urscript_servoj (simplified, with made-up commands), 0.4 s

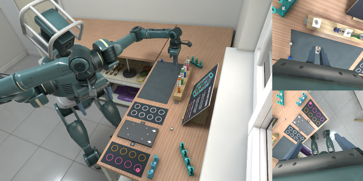R joints 133 13 -101 79 -49 98 -115, 416 -17 1100, 0 0 -100, 0 -100 0, 110. L joints 108 116 -95 104 85 -102 19, 221 602 868, 2 0 -100, 53 -85 1, 15. Torso joints 273. Base. Camera 955 -133 1638, -63 35 -69, 59 80 -13
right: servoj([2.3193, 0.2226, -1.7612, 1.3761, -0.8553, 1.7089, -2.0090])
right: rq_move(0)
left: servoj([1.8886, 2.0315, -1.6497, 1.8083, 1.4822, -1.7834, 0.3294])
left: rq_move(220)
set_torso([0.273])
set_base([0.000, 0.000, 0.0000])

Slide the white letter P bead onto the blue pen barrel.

right: servoj([2.3201, 0.2218, -1.7607, 1.3748, -0.8548, 1.7096, -2.0093])
left: servoj([1.6767, 1.8238, -1.3032, 1.6517, 1.6134, -1.8589, 0.3778])
left: rq_move(255)
